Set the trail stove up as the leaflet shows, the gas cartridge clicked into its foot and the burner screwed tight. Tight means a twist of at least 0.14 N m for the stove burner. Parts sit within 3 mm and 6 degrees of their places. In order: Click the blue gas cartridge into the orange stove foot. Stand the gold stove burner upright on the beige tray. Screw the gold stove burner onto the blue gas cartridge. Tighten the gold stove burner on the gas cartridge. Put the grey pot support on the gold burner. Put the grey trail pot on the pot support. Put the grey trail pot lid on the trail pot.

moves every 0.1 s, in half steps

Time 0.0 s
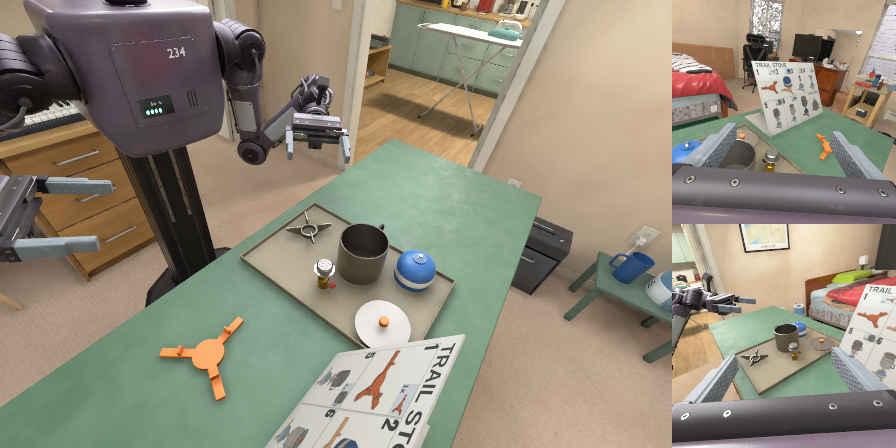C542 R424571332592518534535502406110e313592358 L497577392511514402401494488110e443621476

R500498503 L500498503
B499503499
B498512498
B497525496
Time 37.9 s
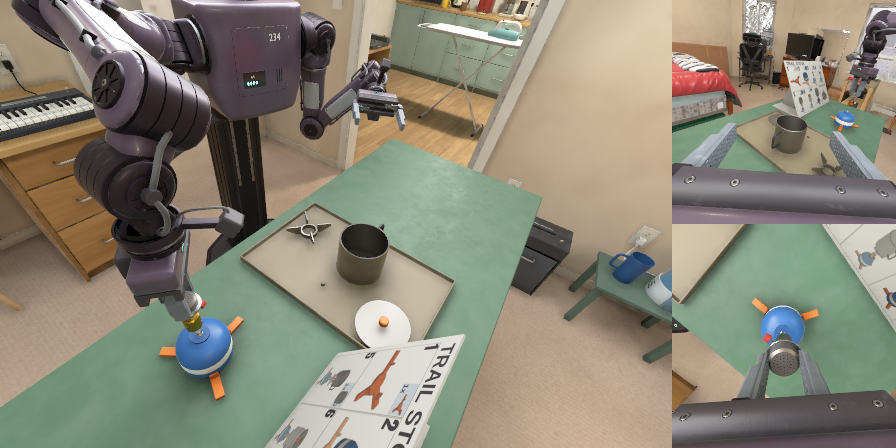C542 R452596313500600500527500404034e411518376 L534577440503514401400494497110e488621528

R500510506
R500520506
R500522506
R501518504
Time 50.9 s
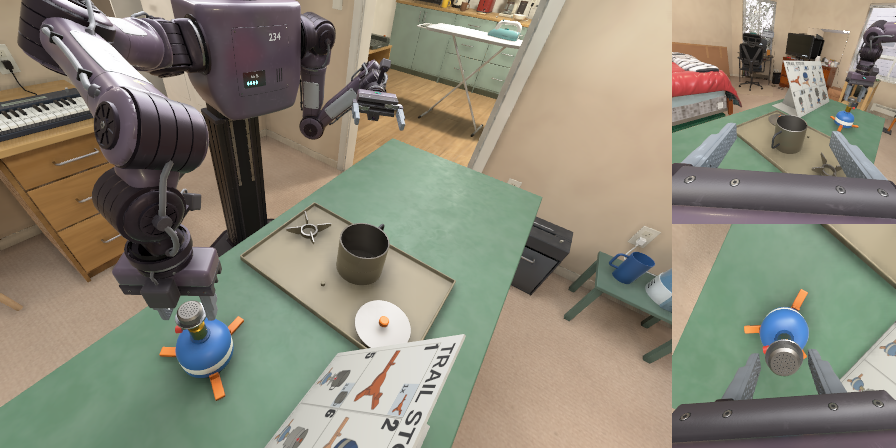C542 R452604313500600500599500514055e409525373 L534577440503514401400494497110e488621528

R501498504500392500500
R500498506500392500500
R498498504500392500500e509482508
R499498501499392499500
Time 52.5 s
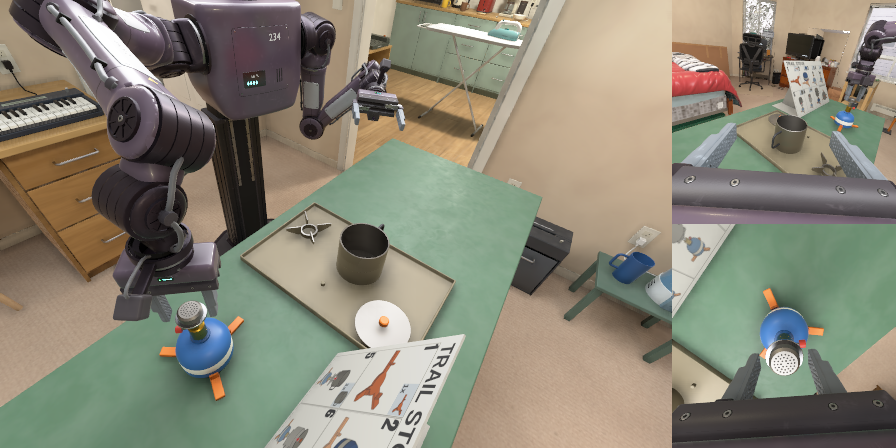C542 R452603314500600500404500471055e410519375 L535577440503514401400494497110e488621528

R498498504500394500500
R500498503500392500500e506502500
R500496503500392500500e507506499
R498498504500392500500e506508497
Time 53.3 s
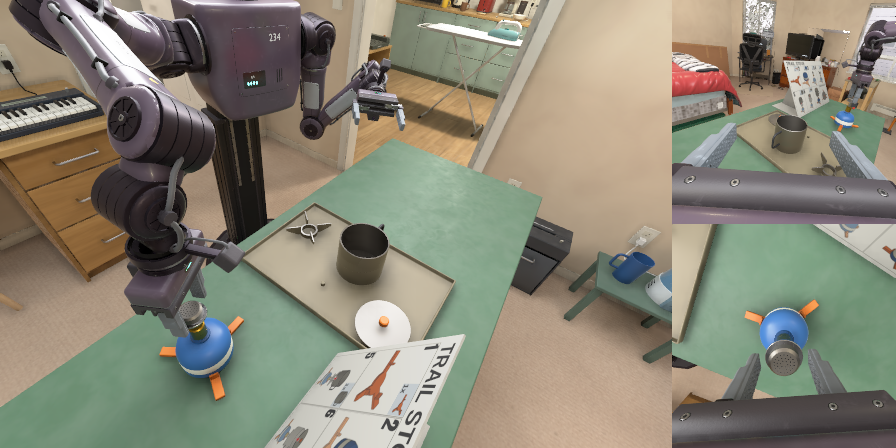C542 R452603314500600500493500400055e410519375 L535577440503514401400494497110e488621528

hold
R500498503500500500460
R500498503500500500460
R500498503500502500460
hold
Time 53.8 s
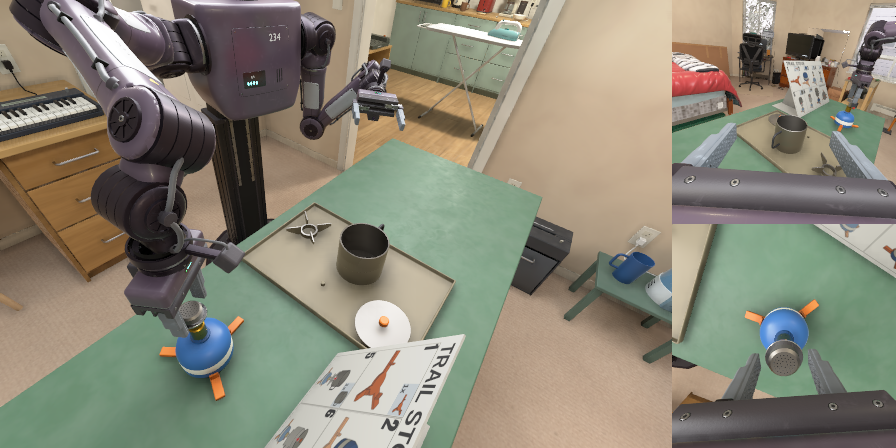C542 R452603314500600500492500400050e410519375 L535577440503514401400494497110e488621528

R498498504500500500460
R498498504500500500464
R498498504500508500500
R498500504500544500500
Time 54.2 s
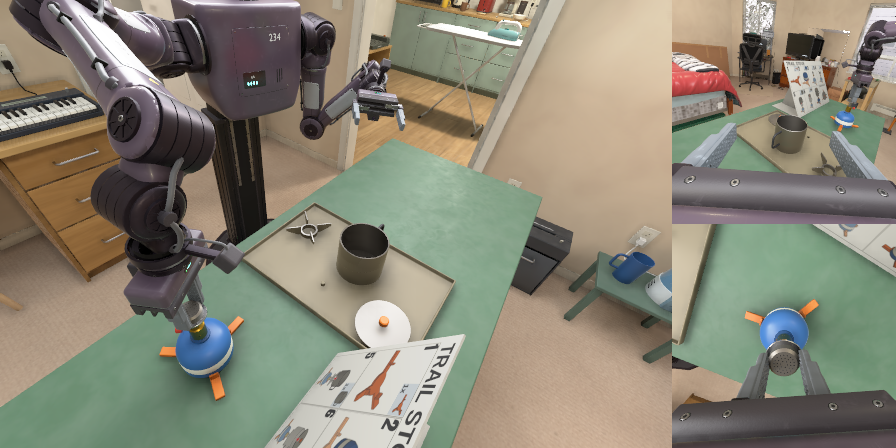C542 R452603314500600500490500401034e410519375 L535577440503514401400494497110e488621528

R498500504500586500500
R498502504500604500500
R498502504500608500500
R498502504500608500500
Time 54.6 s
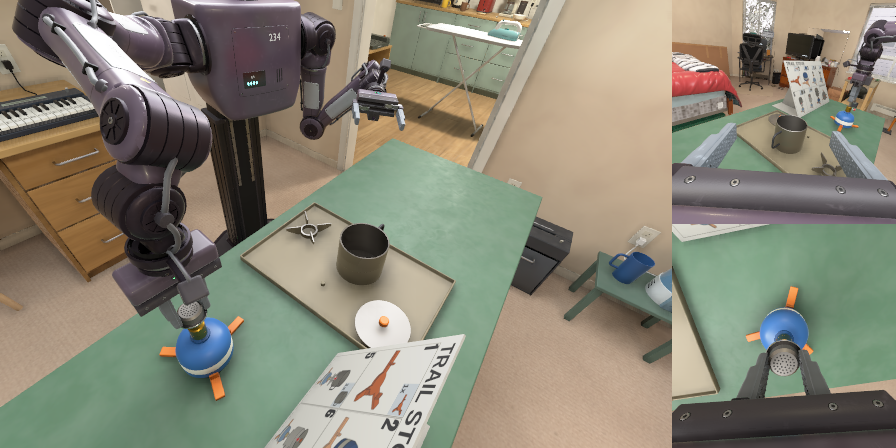C542 R452603314500600500426500432034e409523373 L534577440503514401400494497110e488621528

R498502504500608500500
R498502504500608500500
R498502504500608500500e509506498
R498502504500608500500
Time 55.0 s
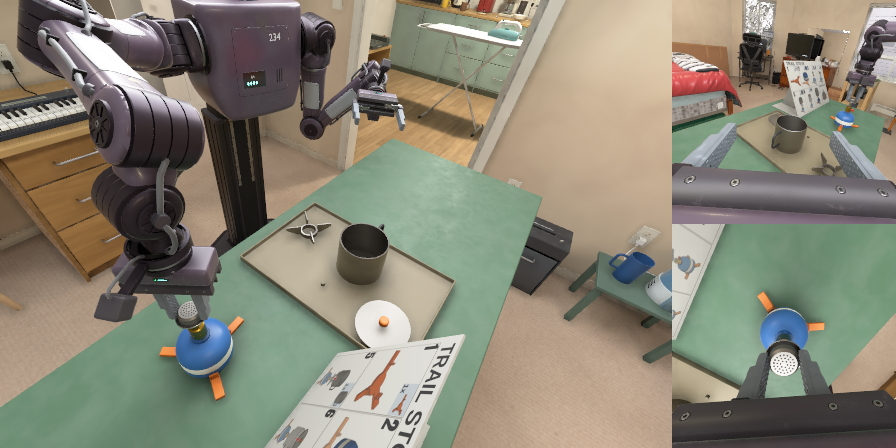C542 R452603314500600500400500508034e408526373 L534577440503514401400494497110e488621528

R498502504500608500500e510500499
R500502503500608500500
R500502503500606500500e513500499
R500502503500608500500
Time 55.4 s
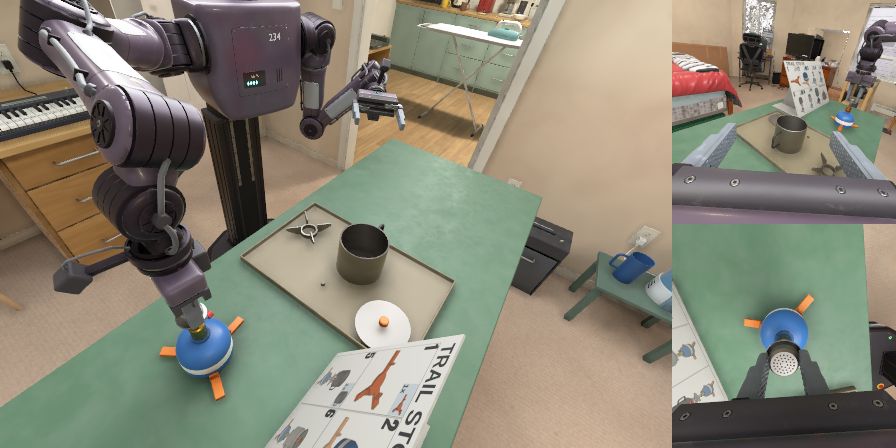C542 R452604314500600500438500578034e408526373 L534577440503514401400494497110e488621528

R500502503500608500500e508502500
R500502503500608500500e507498502
R500502503500608500500
R500502503500606500500e506504500
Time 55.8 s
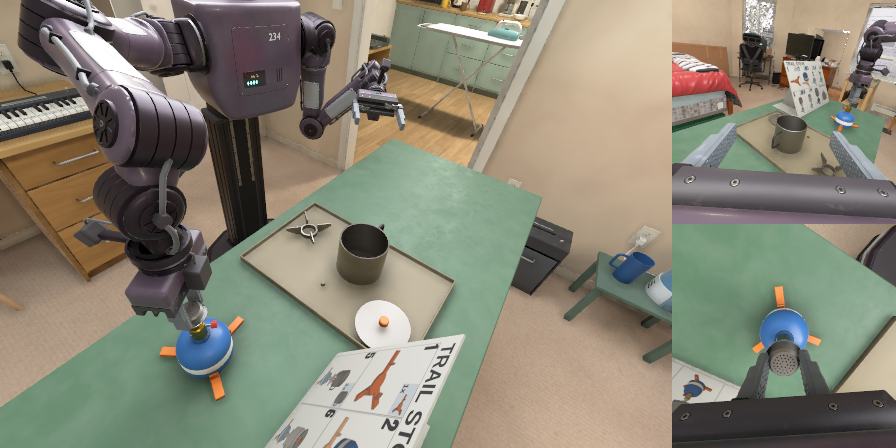C542 R452604314500600500515500599034e408526373 L535577440503514401400494497110e488621528

R500502503500606500500
R500502503500608500500e504500502
R499502501500608500500
R500502503500608500500e504500502
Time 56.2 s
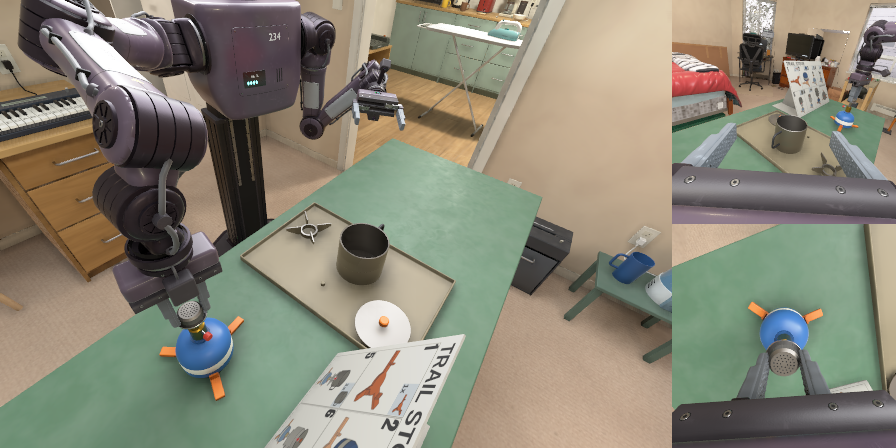C542 R452604314500600500582500557034e409526373 L535577440503514401400494497110e488621528

R499500501499608499500
R499500501500608500500
R499500501500600500500
R500500503500562500500
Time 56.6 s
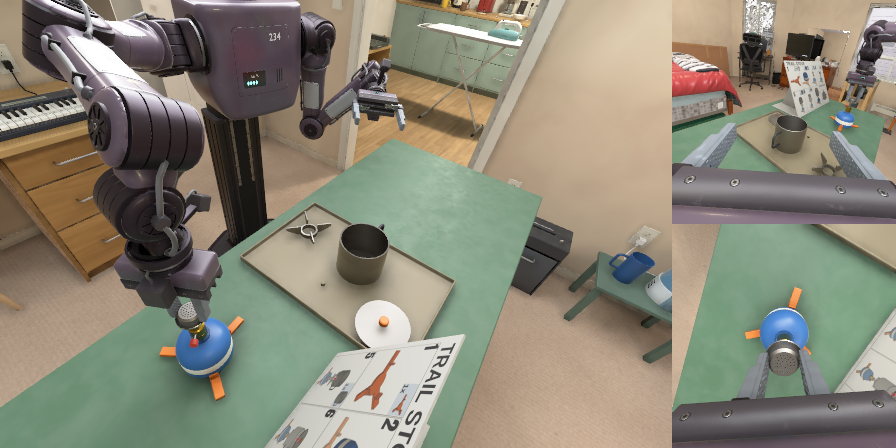C542 R452604314500600500598500481034e408527372 L535577440503514401400494497110e488621528

hold
hold
R499500501500500500500
hold
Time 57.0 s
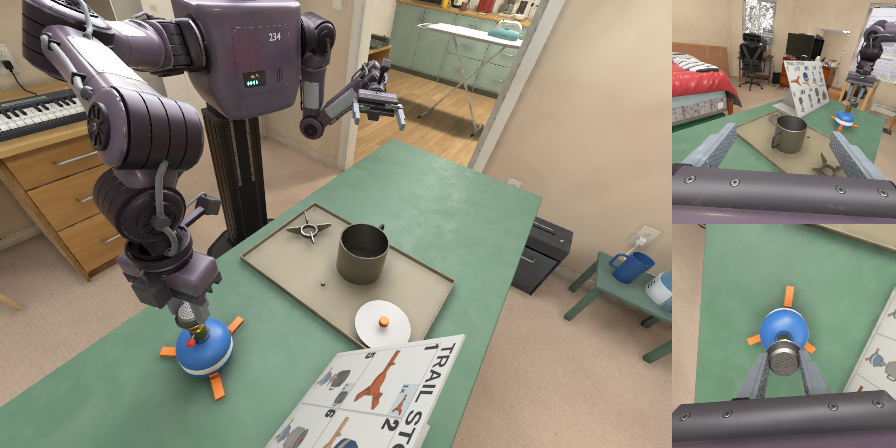C542 R452604314500600501596500471034e408527372 L535577440503514401400494497110e488621528

R500500503499500501521
hold
hold
hold
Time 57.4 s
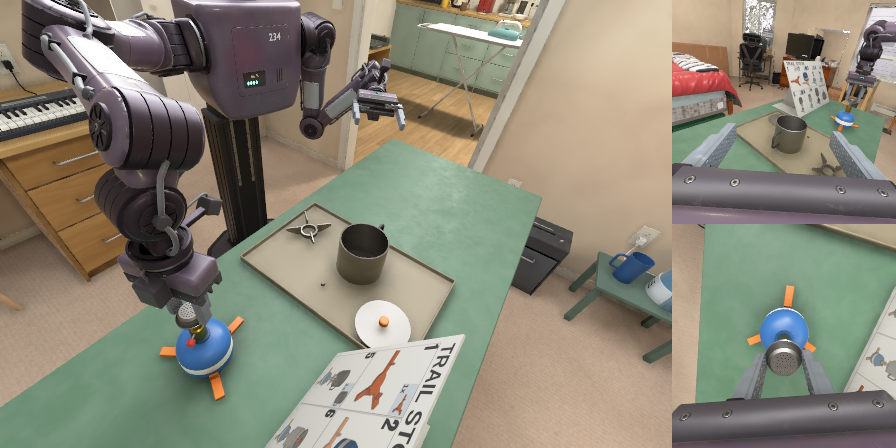C542 R452604314500600500596500471041e408527372 L535577440503514401400494497110e488621528

hold
hold
R498496504499492499500
R498498504499454499500e504490502
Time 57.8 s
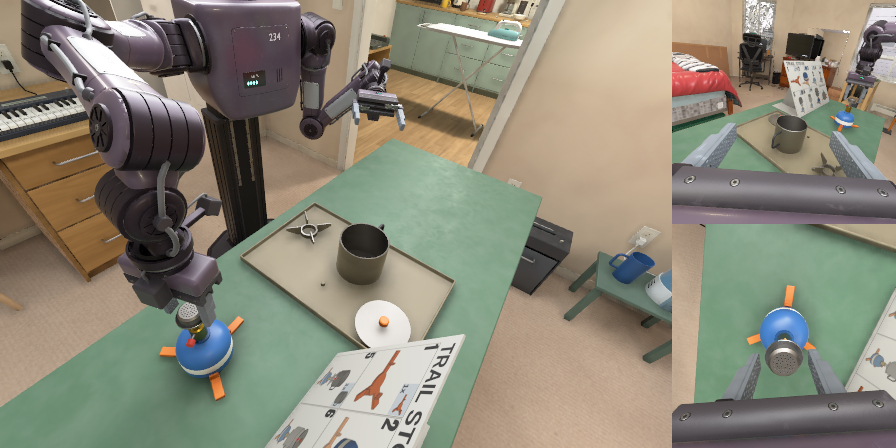C542 R452604314500600500596500473055e408527372 L535577440503514401400494497110e488621528

R500498503500414500500
R501498504500396500500
R500498503500392500500
R498498504500392500500e512484505
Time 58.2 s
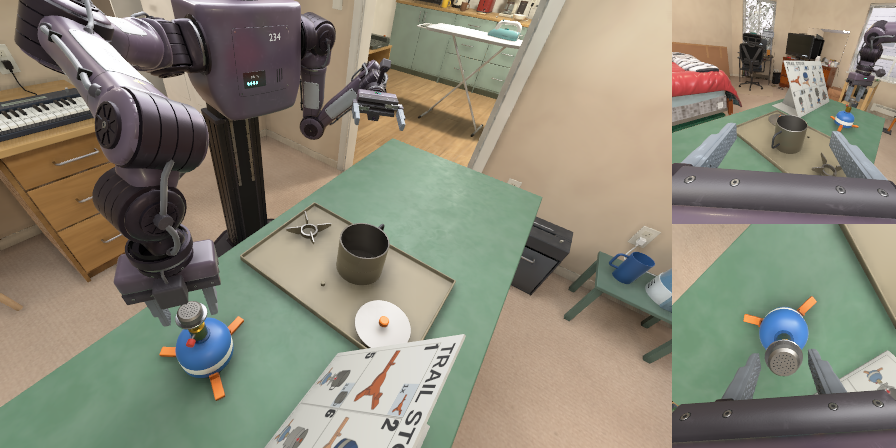C542 R452604314500600500590500544055e408524373 L535577440503514401400494497110e488621528

R498496504500392500500
R500496503499392501500
R500498503499392501500
R498500504500392500500
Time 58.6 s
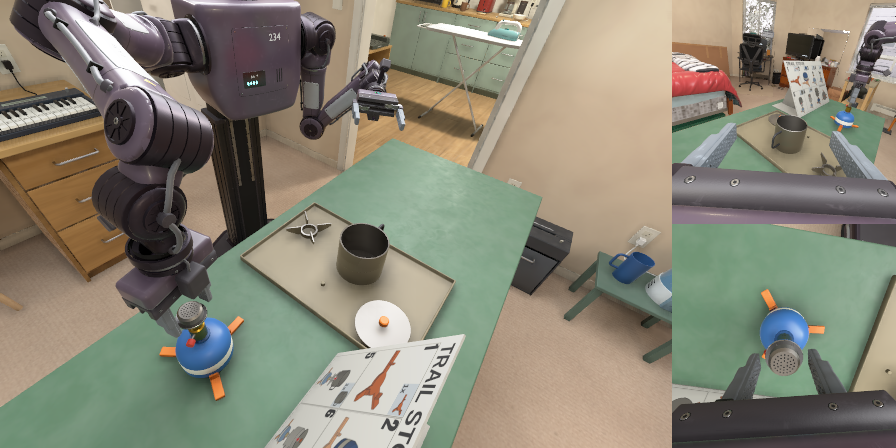C542 R452604314500600500529500596055e409521374 L534577440503514401400494497110e488621528

R500498503500394500500e508500500
R500498503500394500500
R498498504500392500500e510502499
R500496503500392500500e507506499
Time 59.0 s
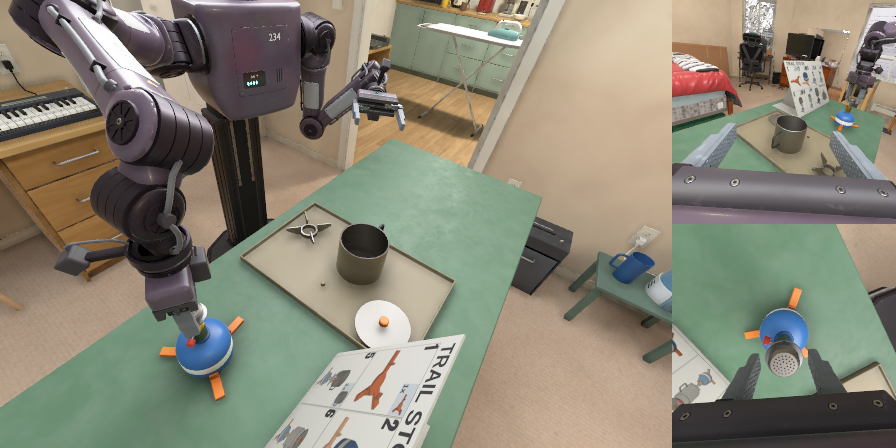C542 R452604314500600500459500591055e409520375 L534577440503514401400494497110e488621528

R500498503500394500500
R498498504499392501500e507502499
R498498504500392500500
R498498504500392500500e504506499
